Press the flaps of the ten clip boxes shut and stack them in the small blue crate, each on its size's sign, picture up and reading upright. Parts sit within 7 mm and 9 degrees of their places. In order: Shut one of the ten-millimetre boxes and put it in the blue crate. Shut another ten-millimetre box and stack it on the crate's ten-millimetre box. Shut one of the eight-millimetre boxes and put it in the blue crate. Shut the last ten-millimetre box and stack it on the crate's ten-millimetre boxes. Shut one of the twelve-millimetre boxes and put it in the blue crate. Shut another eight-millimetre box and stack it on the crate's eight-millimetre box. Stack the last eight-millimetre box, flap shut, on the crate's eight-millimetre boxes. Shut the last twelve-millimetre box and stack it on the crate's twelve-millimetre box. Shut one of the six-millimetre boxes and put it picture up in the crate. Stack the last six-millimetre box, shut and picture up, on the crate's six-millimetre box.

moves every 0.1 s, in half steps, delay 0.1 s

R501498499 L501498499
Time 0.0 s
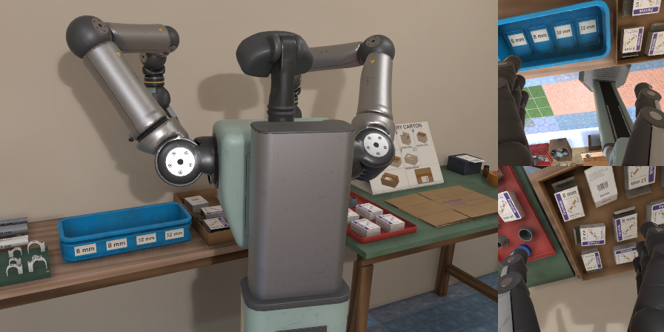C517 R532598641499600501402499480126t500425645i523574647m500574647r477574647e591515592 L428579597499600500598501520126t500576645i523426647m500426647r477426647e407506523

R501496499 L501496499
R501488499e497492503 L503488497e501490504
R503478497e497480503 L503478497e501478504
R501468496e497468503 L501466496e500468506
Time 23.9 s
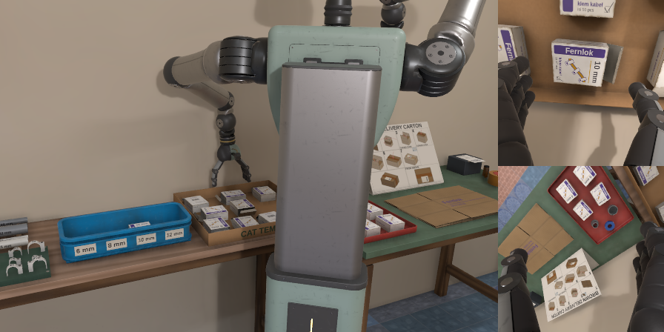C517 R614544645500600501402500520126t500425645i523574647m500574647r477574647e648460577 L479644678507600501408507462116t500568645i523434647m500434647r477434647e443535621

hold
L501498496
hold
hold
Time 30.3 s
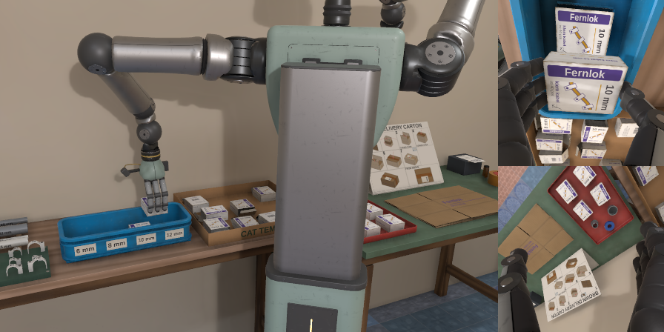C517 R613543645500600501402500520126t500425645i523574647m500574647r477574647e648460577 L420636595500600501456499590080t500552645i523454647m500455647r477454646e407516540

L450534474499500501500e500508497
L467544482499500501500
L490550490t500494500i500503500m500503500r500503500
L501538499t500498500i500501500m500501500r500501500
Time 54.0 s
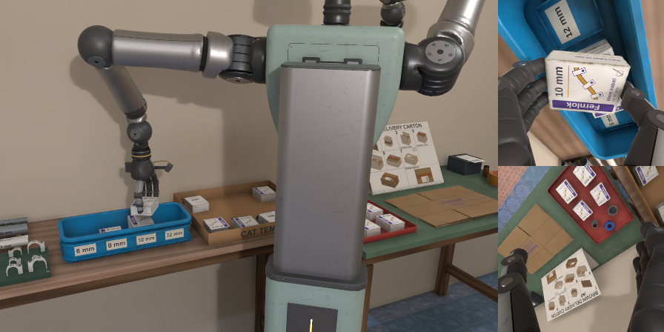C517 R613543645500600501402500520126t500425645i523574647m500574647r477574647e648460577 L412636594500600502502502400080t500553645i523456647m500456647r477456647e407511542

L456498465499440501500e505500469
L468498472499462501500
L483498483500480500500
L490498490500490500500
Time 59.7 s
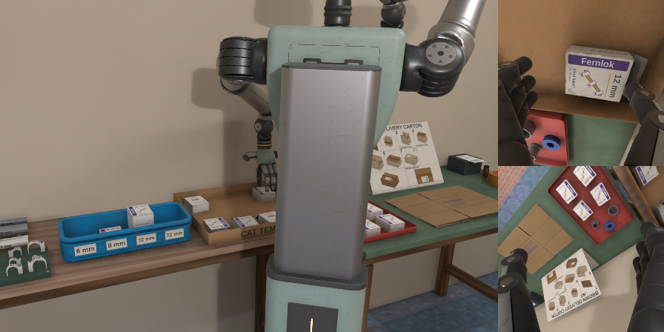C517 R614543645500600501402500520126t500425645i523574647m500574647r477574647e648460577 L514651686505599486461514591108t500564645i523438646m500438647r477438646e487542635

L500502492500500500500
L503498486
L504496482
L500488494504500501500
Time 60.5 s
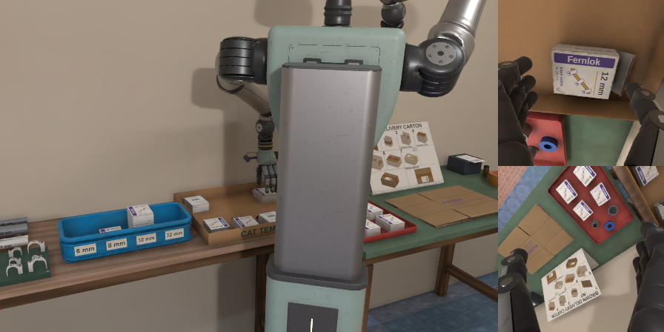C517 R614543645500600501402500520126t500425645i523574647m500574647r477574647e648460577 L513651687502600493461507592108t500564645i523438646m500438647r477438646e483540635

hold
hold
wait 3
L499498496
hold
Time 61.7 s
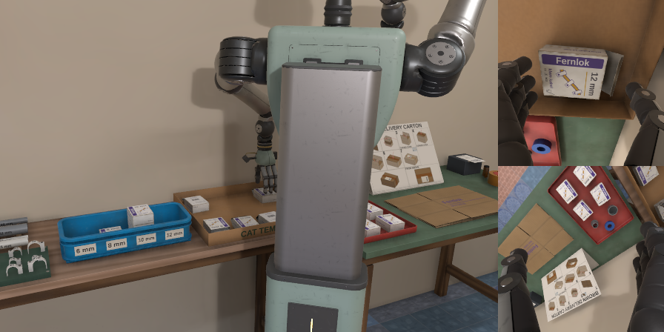C517 R614543645500600501402500520126t500425645i523574647m500574647r477574647e648460577 L512653689500600496460503592110t500565645i523437646m500437647r477437646e482541635

L501534496497498497500t500496500i500503500m500502500r500503500
L501522496499500499500t500492500i500507500m500506500r500507500
L500504494t500489500i500510500m500510500r500510500
L500496492503500500500t500490500i500511500m500511500r500511500
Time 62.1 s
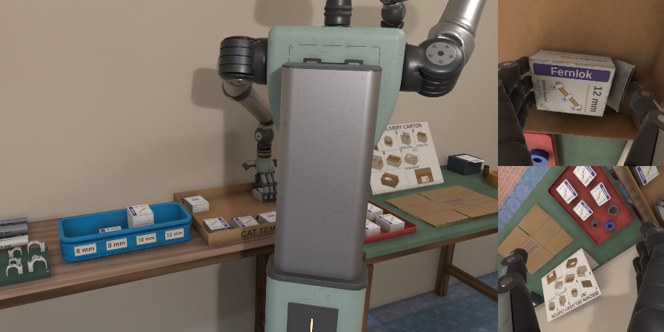C517 R614543645500600501402500520126t500425645i523574647m500574647r477574647e648460577 L512659689501600494460506591104t500561645i523440646m500439647r477440646e488546634

L500494492504500501500t500504500i500511500m500511500r500500501
L501494493504500501500i500512500m500512500
L503492494504500501500t500503500i500499500m500500501r500502500
L501494493504500501500t500494501i500497500m500499500r500507500
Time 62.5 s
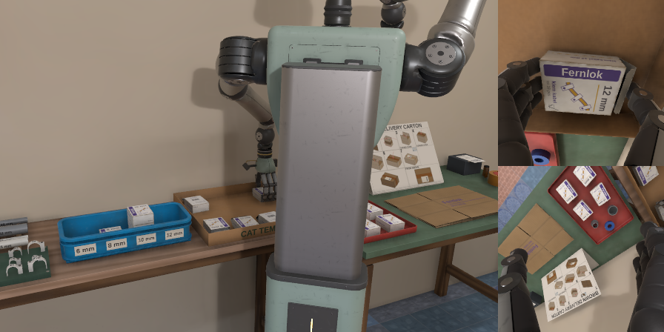C517 R614543645500600501402500520126t500425645i523574647m500574647r477574647e648460577 L512659688500600497460503592093t500562645i523452646m500452646r477442647e485546634

L503494491506500503500t500490502i500499501m500499501r500509500
L503496489t500488501i500506500m500505500r500509500
Lt500490500m500506500r500507500
L501498493i500506500r500507500
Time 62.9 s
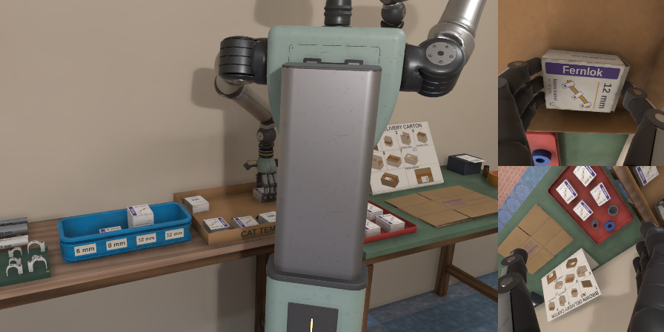C517 R614543645500600501402500520126t500425645i523574647m500574647r477574647e648460577 L513658686499600500460500592084t500554646i523452647m500452647r477452647e482544634

Lt500493500i500505500m500505500r500506500
Lt500492500i500506500m500505500r500506500
Lt500491500i500506500m500506500r500506500
Lt500490500i500506500r500507500
hold
L500496497
L500480497
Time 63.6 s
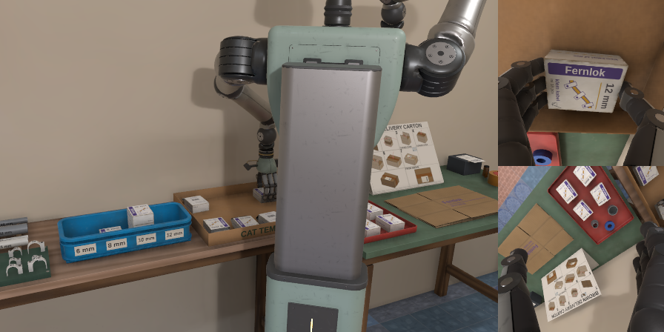C517 R614543645500600501402500520126t500425645i523574647m500574647r477574647e648460577 L513658686499600500460500592080t500552646i523455647m500455647r477455647e482544634

L500458497t500492500r500506500
L499430496i500505500
L493410490e465442505
L471408469t500492500
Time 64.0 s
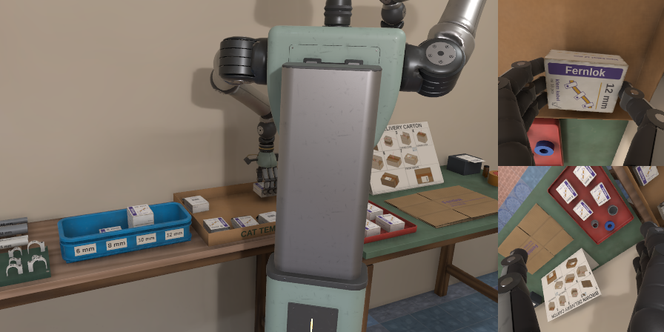C517 R614543645500600501402500520126t500425645i523574647m500574647r477574647e648460577 L513650686499600500460500592080t500552645i523455647m500455647r477455647e477539635

L450420446m500504500r500505500
L431456425500498500500
L422484414
L418498407
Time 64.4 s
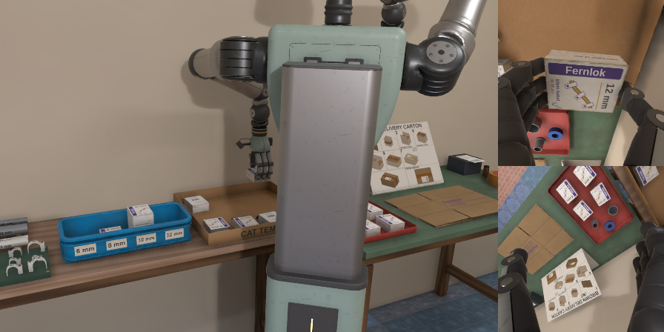C517 R614543645500600501402499520126t500425645i523574647m500574647r477574647e648460577 L504634676499600500459499591080t500553645i523455647m500455647r477455647e458528630

L422500411
L421502409497498500500
L422500408e422492433
L422500411500498500500e424486426
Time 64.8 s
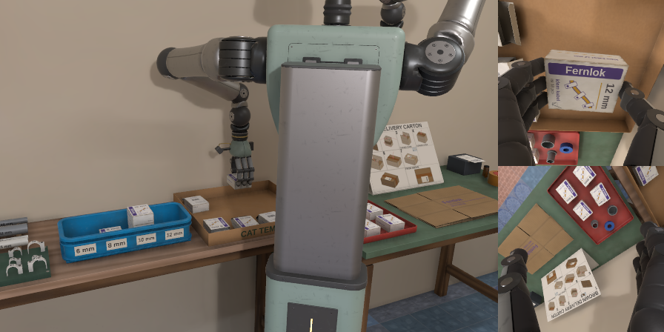C517 R613543645500600501402500520126t500425645i523574647m500574647r477574647e648460577 L486634655499600500458500591080t500553645i523455647m500455647r477455647e436528617

L421500409
L422500411
L422498411
L421500409
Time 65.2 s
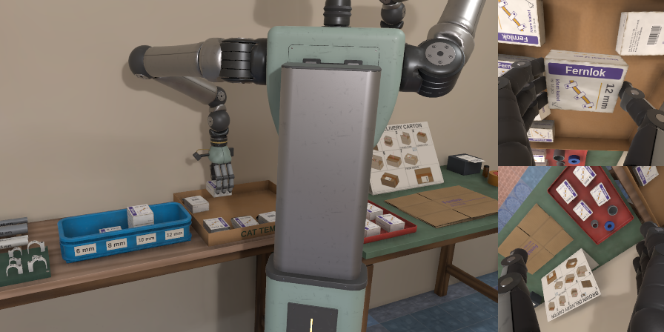C517 R613543645500600501402500520126t500425645i523574647m500574647r477574647e648460577 L469635635499600500458500591080t500553645i523455647m500455647r477455647e419525598

L423500412500498500500
L426500415
L431500422
L447498440
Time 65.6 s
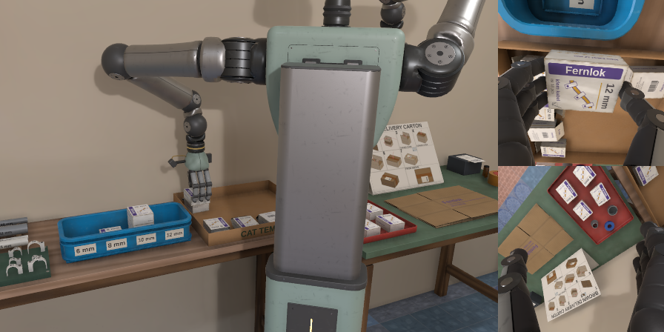C517 R613543645500600501402500520126t500425645i523574647m500574647r477574647e648460577 L451635615499600500457500590080t500553645i523455647m500455647r477455647e408523572

L464498457
L480498475
L488500486
hold
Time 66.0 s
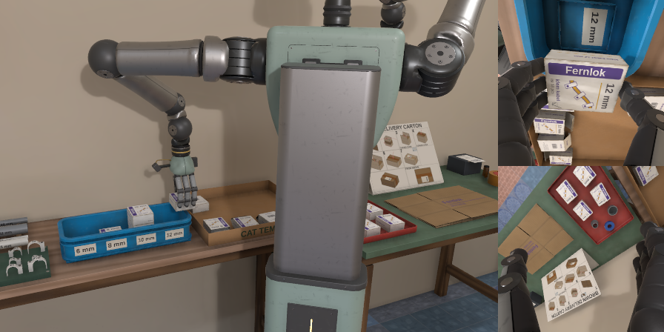C517 R613543645500600501402500521126t500425645i523574647m500574647r477574647e648460577 L442635605499600500457500590080t500553645i523455647m500455647r477455647e406520559

hold
hold
hold
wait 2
L504498499
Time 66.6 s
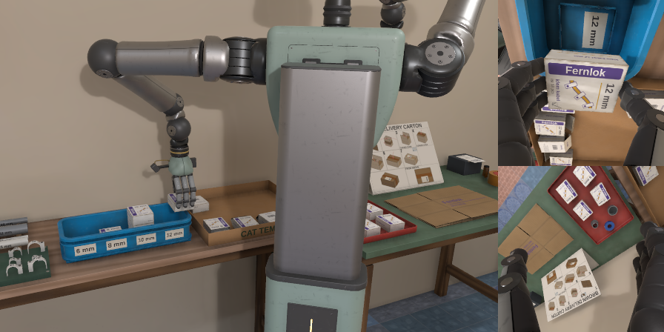C517 R613543645500600501402500520126t500425645i523574647m500574647r477574647e648460577 L442635605499600499457500590080t500553645i523455647m500455647r477455647e406520558

hold
hold
hold
L486500492
L470504485500498500500
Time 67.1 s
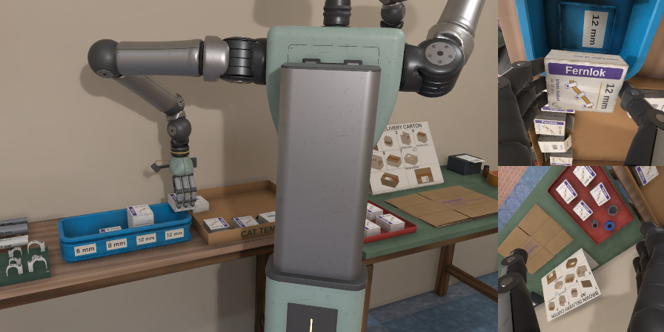C517 R613543645500600501402500520126t500425645i523574647m500574647r477574647e648460577 L442635605499600499457500590080t500553645i523455647m500455647r477455647e406520558

L456518480e498498470
L450532477501498501500e498500479
Re499502504 L466552484e502506513
L489568492e504510548
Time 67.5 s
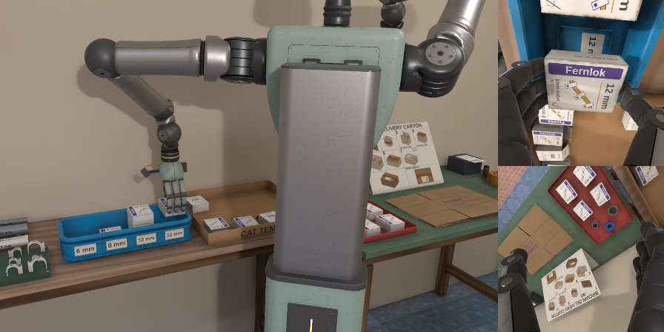C517 R613543645500600501402500520126t500425645i523574647m500574647r477574647e648460577 L433640601499600500456500590080t500553645i523455647m500455647r477455647e406519553

L503566500500500500500e507512565
L506558497t500494501i500503500m500503500r500504500e507514559
L506540497t500498500i500501500m500501500r500501500
L503522494t500501500i500499500m500499500r500499500
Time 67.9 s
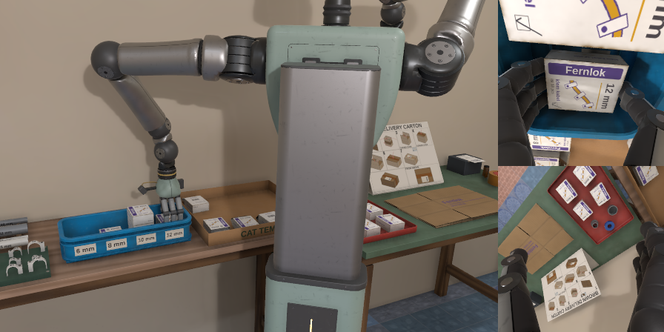C517 R613543645500600501402500520126t500425645i523574647m500574647r477574647e648460577 L431654601499600499456500590080t500553645i523455647m500455647r477455647e407522564

L501508496
L501502496t500501500i500499500m500499500r500499500
L500498500i500498500m500498500r500499500
Lt500503500i500496500m500496500r500497500
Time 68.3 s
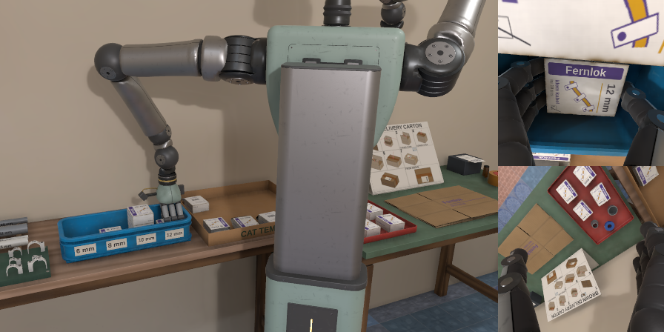C517 R613543645500600501402500520126t500425645i523574647m500574647r477574647e648460577 L431657600499600500456500590083t500554645i523454647m500454647r477454647e407523567

Lr500497500
Lt500502500i500497500m500497500r500497500
Lt500499500i500497500m500498500r500497500
Lt500497500
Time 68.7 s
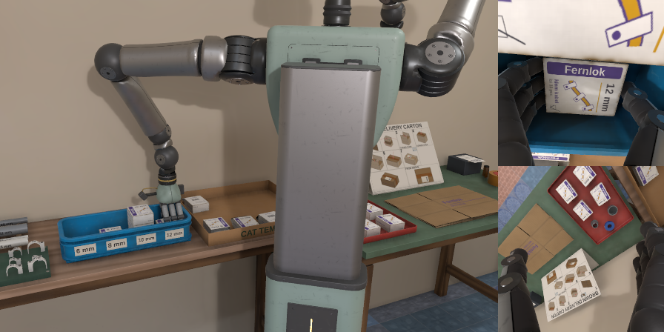C517 R613543645500600501402500520126t500425645i523574647m500574647r477574647e648460577 L431657601499600499456500590089t500557645i523450647m500450647r477451647e407523567

L501494499
L500476500
L500454500
L500424500
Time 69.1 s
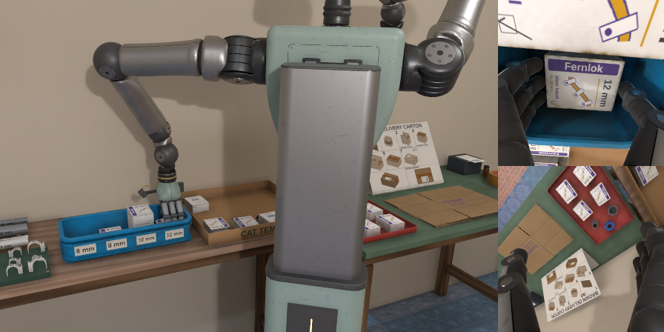C517 R613543645500600501402500520126t500425645i523574647m500574647r477574647e648460577 L431654601499600499456500590087t500554645i523449647m500449647r477449647e407522566

L508404500t500501500i500498500m500497500r500498500
L545422508503502503500t500505500i500494500m500494500r500494500
L587454520506502503500t500508500i500491500m500491500r500491500
L609484528509504503500t500510500i500490500m500489500r500489500
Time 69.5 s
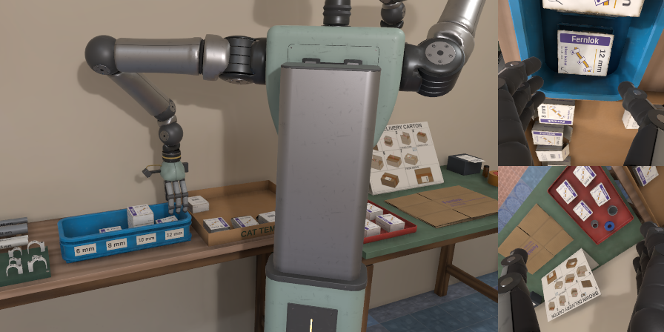C517 R613543644500600501402500520126t500425645i523574647m500574647r477574647e648460577 L438638602498600501456498590092t500556645i523446647m500446647r477446647e406518555

L616502529510506504500m500492499
L612516525510504504500
L601524519509502503500
L565532510506502503500
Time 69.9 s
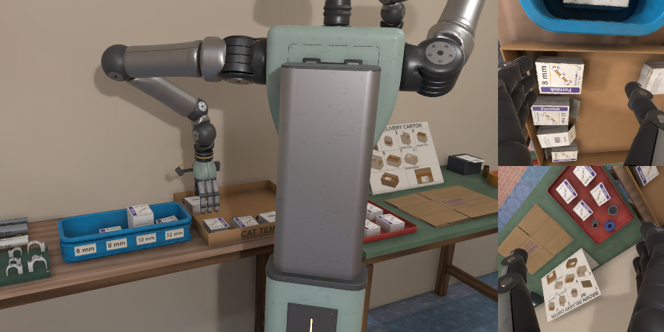C517 R613544645500600500402500520126t500425645i523574647m500574647r477574647e648460577 L462639610495600509459490591109t500564645i523438647m500437647r477437647e409524575

L531534502e524520553
L508520497501500499500
hold
L500500497
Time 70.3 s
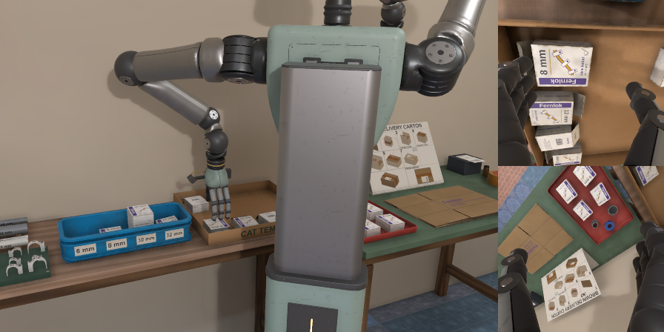C517 R613543645500600501402500520126t500425645i523574647m500574647r477574647e648460577 L468645611494599511460488591111t500565645i523437647m500436646r477437647e414529587

hold
L501500499t500501499i500498499m500499500r500499499
L503510494
L504520490t500501500
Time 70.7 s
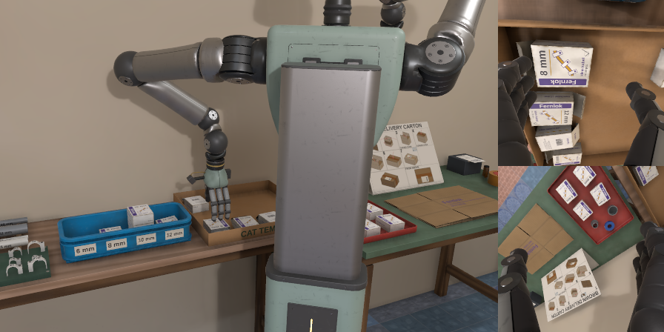C517 R613543645500600501402500520126t500425645i523574647m500574647r477574647e648460577 L468646611495599511460488591111t500565645i523437647m500436646r477436647e414529587

L504526490i500499500
L501528493
L501522496
L503514497
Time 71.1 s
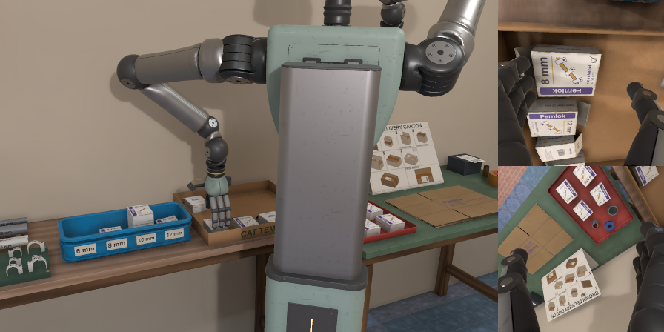C517 R613543645500600501402500520126t500425645i523574647m500574647r477574647e648460577 L468652610494599511460488591113t500566645i523435646m500436646r477436646e415532589

L501508499
L501502501
L496498510
L493496519
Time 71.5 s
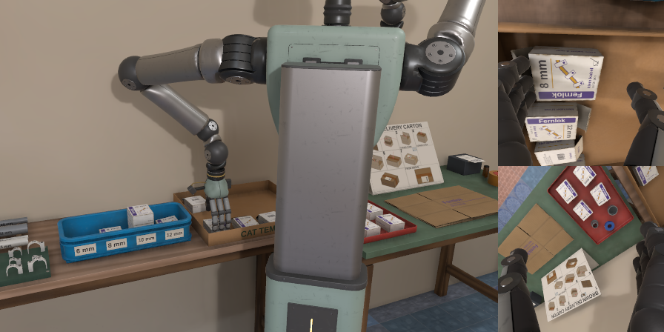C517 R613543645500600501402500520126t500425645i523574647m500574647r477574647e648460577 L468654611494599511460488591113t500566645i523435646m500435646r477436646e416533590

L499488504497500500500
L507482484493500499500
L512486470490500496500
L512492467486500495500
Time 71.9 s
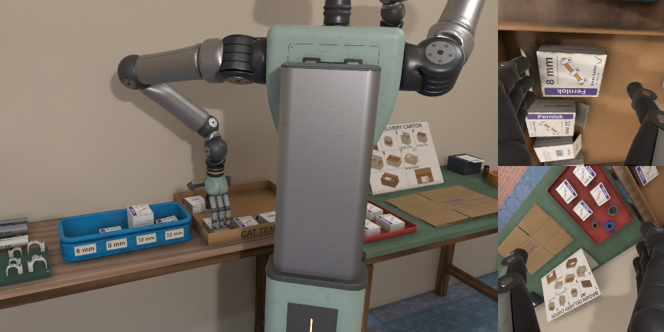C517 R613543645500600501402500520126t500425645i523574647m500574647r477574647e648460577 L468651610496600507460492591113t500566645i523435646m500435646r477436646e416532590

L508496477
hold
L501498499
hold
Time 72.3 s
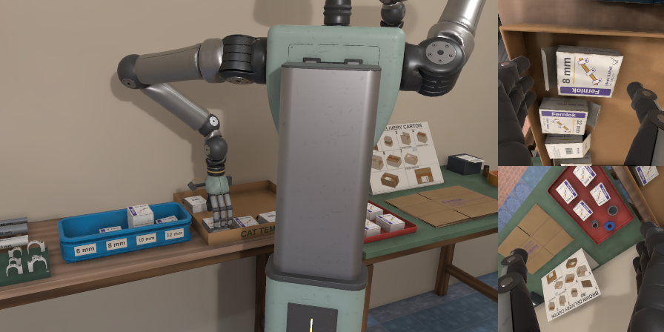C517 R613543645500600501402500520126t500425645i523574647m500574647r477574647e648460577 L470651607498600502460497592113t500566645i523435646m500435646r477436646e416532590

hold
hold
L504516496
L506532494
L504538496
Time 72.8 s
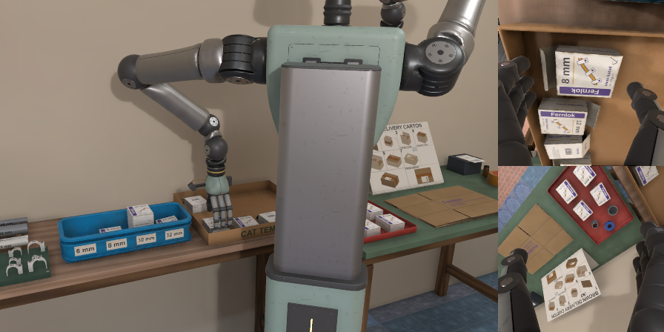C517 R613543645500600501402500520126t500425645i523574647m500574647r477574647e648460577 L470652607498600502460497591113t500566645i523435646m500435646r477436646e416532590

L501534499t500498500i500502500m500502500r500503500
L501520499499500499500t500495500i500506500m500506500r500506500
L500504500t500491500i500509500m500509500r500509500
Lt500489500i500511500m500511500r500511500
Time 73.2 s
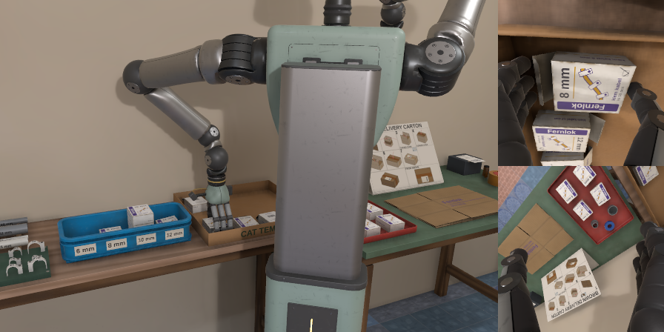C517 R613543645500600501402500520126t500425645i523574647m500574647r477574647e648460577 L470659607498600501460498592109t500564645i523437646m500437646r477438646e418536593

L500496500499500499500i500511500m500511500r500512500
L499496501497500497500t500506500i500512500m500512500r500512500
L499496504496500499500t500505500i500500501m500500501r500501500
L499496504t500500501i500499501m500499501r500498501
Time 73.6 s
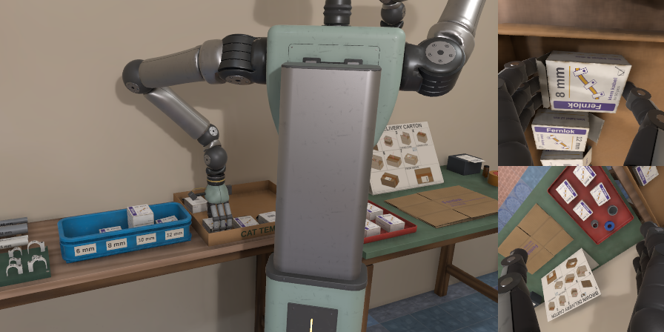C517 R613543645500600501402500520126t500425645i523574647m500574647r477574647e648460577 L470659607499600500460500592089t500557645i523450646m500450646r477450646e418535593

L500496503496500499500t500488500i500504500m500504500r500504500
L499496504t500487501
L499498504t500497499i500501499m500501499r500503500
Li500501500m500501500r500503500
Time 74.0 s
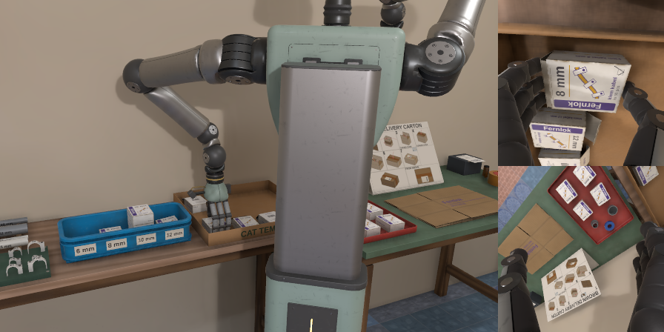C517 R613543645500600501402500520126t500425645i523574647m500574647r477574647e648460577 L470659609500600497460503591083t500554646i523453647m500453647r477453646e418535593

Lt500498499i500502500m500502500r500502500
Lt500493500i500504500m500504500r500504500
Lt500488500i500506500m500506500r500506500
hold
L500498500t500489500i500507500m500507500r500507500
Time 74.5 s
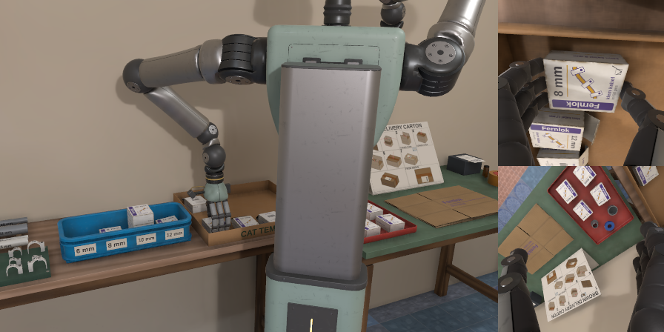C517 R613543645500600501402500520126t500425645i523574647m500574647r477574647e648460577 L469659609500600497460503591080t500552645i523454646m500455647r477455646e418535593

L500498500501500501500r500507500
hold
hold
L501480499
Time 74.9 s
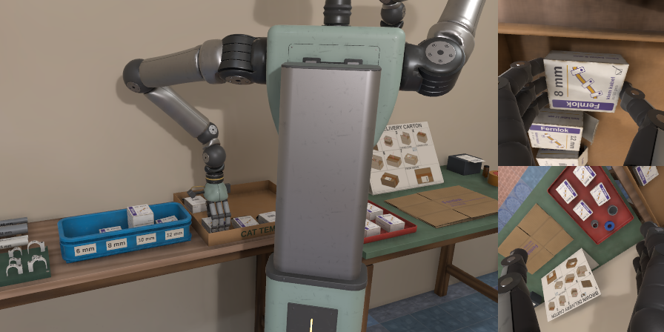C517 R613543645500600501402500520126t500425645i523574647m500574647r477574647e648460577 L469659609500600498460502591080t500553645i523455647m500455647r477456646e418535593

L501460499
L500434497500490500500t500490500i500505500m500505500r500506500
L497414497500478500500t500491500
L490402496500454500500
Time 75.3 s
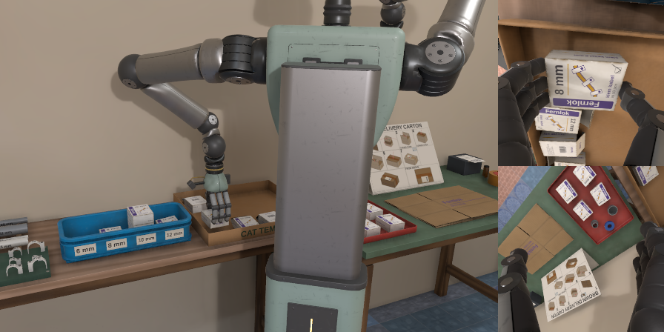C517 R613543645500600501402500520126t500425645i523574647m500574647r477574647e648460577 L469648609500600498455502589080t500553645i523455647m500455647r477456647e416531590

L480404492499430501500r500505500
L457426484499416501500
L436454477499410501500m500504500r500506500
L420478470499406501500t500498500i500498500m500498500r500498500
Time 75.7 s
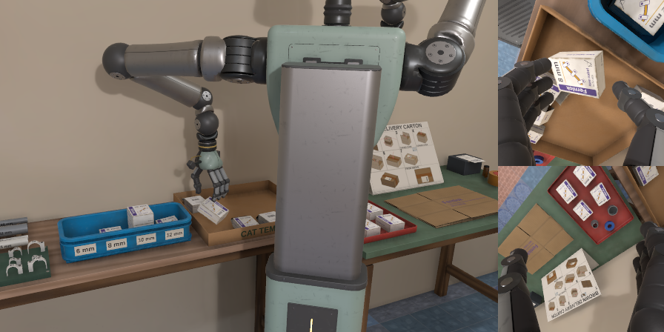C517 R614543645500600501402500520126t500425645i523574647m500574647r477574647e648460577 L462630607501600498415502553069t500546645i523459647m500459647r477459647e409523576

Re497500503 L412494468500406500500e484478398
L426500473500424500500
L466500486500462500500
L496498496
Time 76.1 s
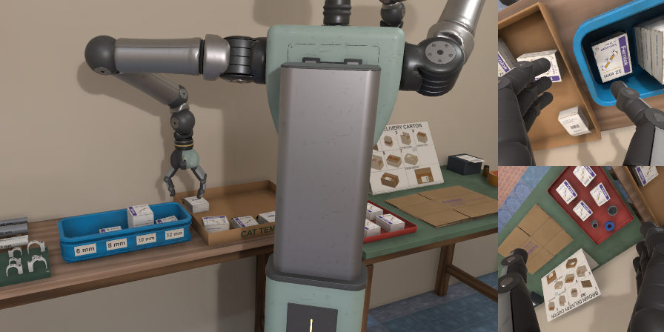C517 R613543645500600501402500520126t500425645i523574647m500574647r477574647e648460577 L446629601502600499400502495070t500545645i523457647m500457647r477457647e406518555

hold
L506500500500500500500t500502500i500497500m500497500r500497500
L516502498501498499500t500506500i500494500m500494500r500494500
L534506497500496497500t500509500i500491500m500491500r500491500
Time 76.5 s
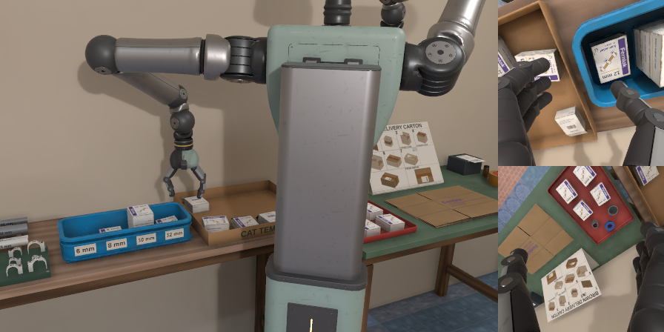C517 R614544645500600500402500520126t500425645i523574647m500574647r477574647e648460577 L447629601502600499400502494072t500546645i523456647m500456647r477456647e406518554

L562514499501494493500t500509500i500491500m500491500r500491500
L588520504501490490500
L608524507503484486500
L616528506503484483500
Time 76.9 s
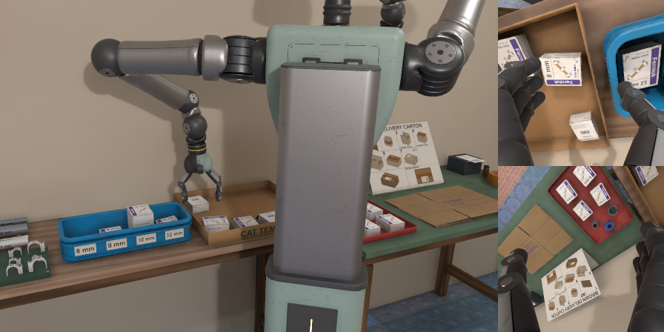C517 R613543645500600501402500520126t500425645i523574647m500574647r477574647e648460577 L462633603507600500401507487090t500554645i523447647m500447647r477447647e407520564

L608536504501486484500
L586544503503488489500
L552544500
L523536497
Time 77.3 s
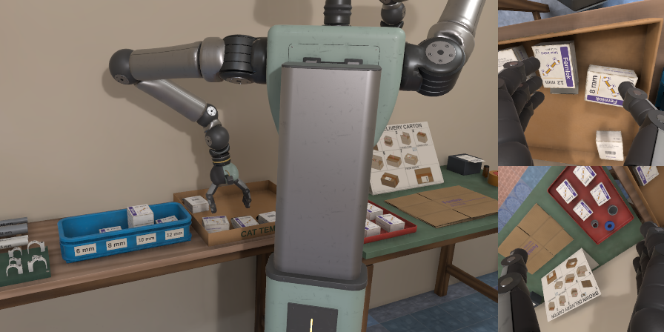C517 R613543645500600501402500520126t500425645i523574647m500574647r477574647e648460577 L483642605516599503404517478091t500555645i523446647m500446647r477446647e412527582

L507518498
hold
L500498497
hold
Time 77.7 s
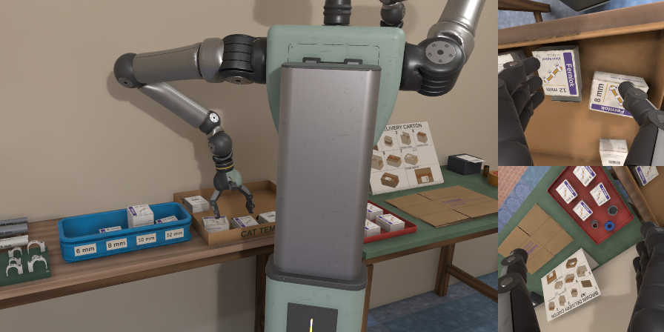C517 R613543645500600501402500520126t500425645i523574647m500574647r477574647e648460577 L485646605516599504404517478091t500555645i523446647m500446647r477446647e414530587

L501502499
L500512500e506500514
L501522499500498497500
L503524500
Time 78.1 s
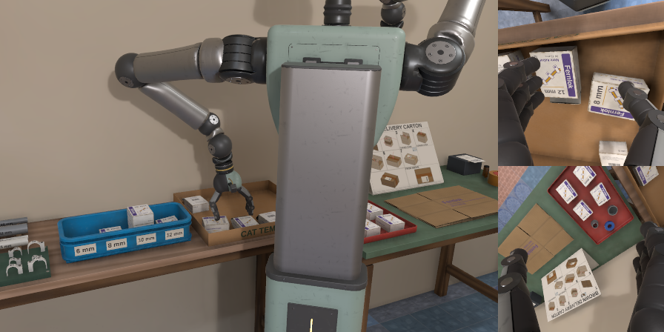C517 R613543645500600501402500520126t500425645i523574647m500574647r477574647e648460577 L484648605517599504404517478091t500555645i523446647m500446647r477446647e415530588

L503524497500500500500
R501498496 L503518497
L501514496
L501506499
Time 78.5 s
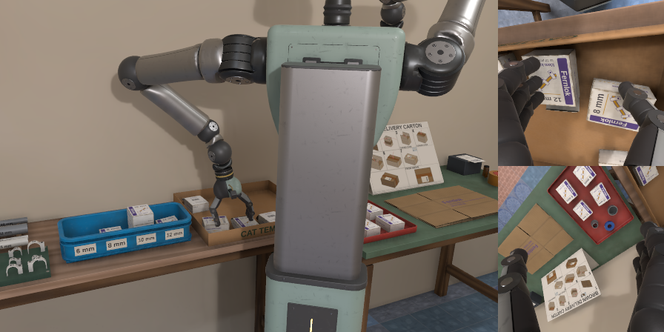C517 R613543645500600501402500520126t500425645i523574647m500574647r477574647e648460577 L485653605517598504404518478091t500555645i523446647m500446647r477446647e416533590

hold
L501498499
L500498500
L501498501
L501498504
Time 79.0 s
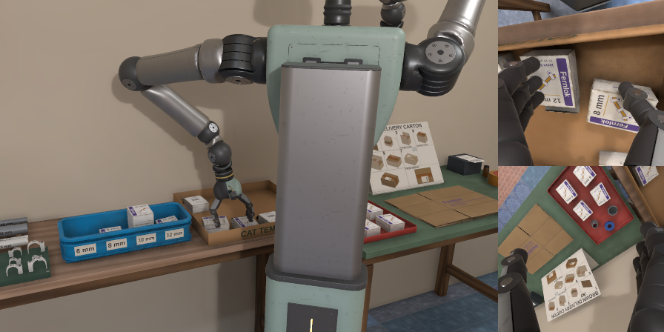C517 R613543645500600501402500520126t500425645i523574647m500574647r477574647e648460577 L484654605517598504404518478091t500555645i523446647m500446647r477446647e416533590

L499498510
L496498516
L496498518
L499498518
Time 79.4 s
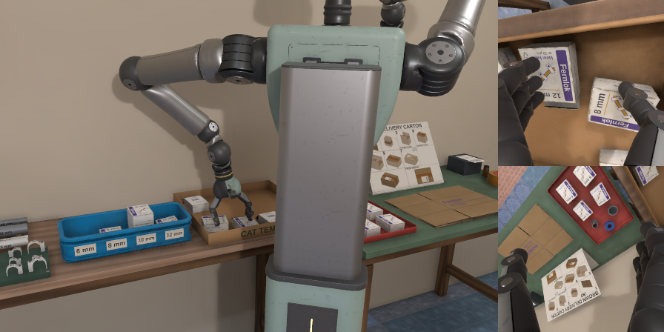C517 R613543645500600501402500520126t500425645i523574647m500574647r477574647e648460577 L484654608517598504404518477091t500555645i523446647m500446647r477446647e416533591

L497500517
L496500518
L496498518
L497498517
